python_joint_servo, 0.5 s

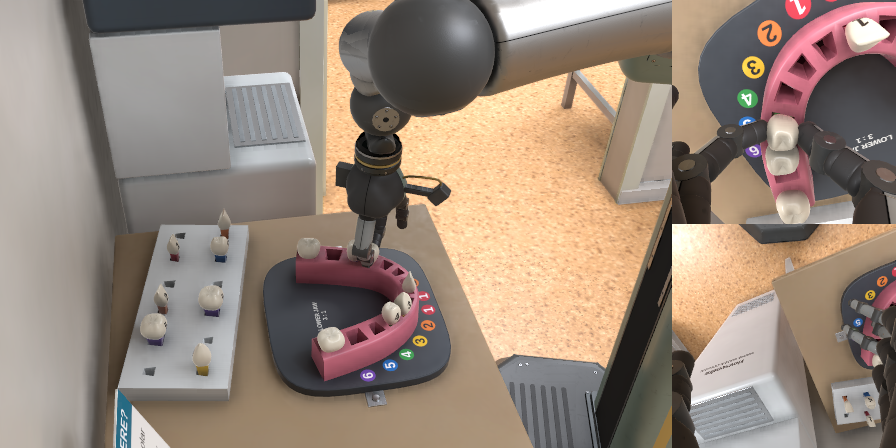R joints 118 12 -99 128 -70 20 118, 336 -2 271, 0 0 -100, 0 100 0, 126, tips 0 -75 145, 23 74 147, 0 74 147, -23 74 147. L joints 94 40 -119 121 -65 -11 65, 407 187 73, 1 -1 -100, 22 98 -1, 16, tips 0 17 144, 23 -78 145, 0 -17 146, -23 -78 145. Torso joints 783. Camera 364 1017 790, 9 -77 -63, -99 -12 2
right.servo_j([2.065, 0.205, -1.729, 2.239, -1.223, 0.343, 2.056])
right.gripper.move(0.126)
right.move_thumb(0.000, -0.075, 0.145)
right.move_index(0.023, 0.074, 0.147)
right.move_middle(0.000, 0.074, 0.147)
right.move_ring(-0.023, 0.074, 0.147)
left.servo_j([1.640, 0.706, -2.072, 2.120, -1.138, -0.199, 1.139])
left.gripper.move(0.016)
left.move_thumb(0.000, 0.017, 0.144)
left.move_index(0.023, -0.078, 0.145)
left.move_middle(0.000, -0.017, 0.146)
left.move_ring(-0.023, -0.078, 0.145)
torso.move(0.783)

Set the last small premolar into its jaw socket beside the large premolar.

right.servo_j([2.065, 0.206, -1.729, 2.239, -1.224, 0.344, 2.056])
left.servo_j([1.642, 0.706, -2.070, 2.124, -1.143, -0.197, 1.142])
left.gripper.move(0.020)
left.move_thumb(0.000, 0.019, 0.144)
left.move_middle(0.000, -0.019, 0.146)
left.move_ring(-0.023, -0.077, 0.145)
